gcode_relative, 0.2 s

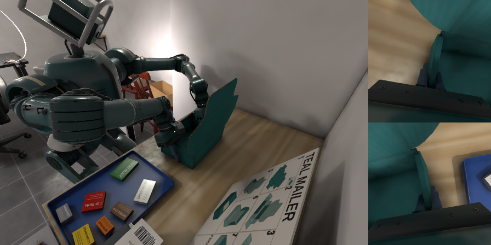R 441 -81 28, 37 -13 -92, -35 -94 0, 9. L 530 132 26, 36 -15 -92, -37 -93 1, 11. Base. Camera 592 -534 512, -23 79 -56, 96 29 1

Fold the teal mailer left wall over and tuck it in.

T1 G91 G1 X0.0 Y0.0 Z0.0 A0.0 B0.0 C0.0 S0.0
T2 G91 G1 X-0.7 Y-2.7 Z-3.3 A-0.1 B0.0 C-0.1 S9.5
